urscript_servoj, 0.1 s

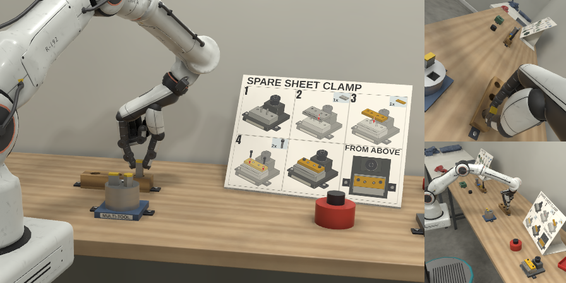R joints 14 49 67 6 96 -151, 684 -35 72, 0 0 -100, -11 99 0, 1, tips 21 49 176, 23 81 178, 9 63 93, -14 59 82, -31 58 74. Torso joints 552. Camera -762 -576 479, 95 24 -23, 25 -97 2
servoj([0.2478, 0.8623, 1.1740, 0.1045, 1.6774, -2.6425])
rq_move(252)
set_thumb([0.021, 0.049, 0.176])
set_index([0.023, 0.081, 0.178])
set_middle([0.009, 0.063, 0.093])
set_ring([-0.014, 0.059, 0.082])
set_little([-0.031, 0.058, 0.074])
set_torso([0.552])

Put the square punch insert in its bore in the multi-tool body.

servoj([0.2479, 0.8209, 1.1634, 0.0757, 1.7316, -2.6367])
rq_move(254)
set_thumb([0.022, 0.061, 0.173])
set_index([0.025, 0.070, 0.174])
set_middle([0.009, 0.063, 0.090])
set_ring([-0.014, 0.059, 0.080])
set_little([-0.031, 0.059, 0.073])
